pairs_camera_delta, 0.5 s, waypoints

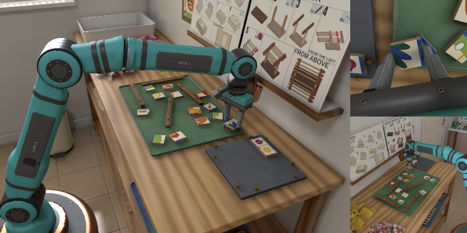R 212 15 1063, 0 84 55, -65 -42 63, 48. Camera 646, 0 -84 -55

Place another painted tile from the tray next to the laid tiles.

position x=+35 y=+56 z=-84 rotation rx=-0.5 ry=+15.9 rz=+10.1 grip=-2
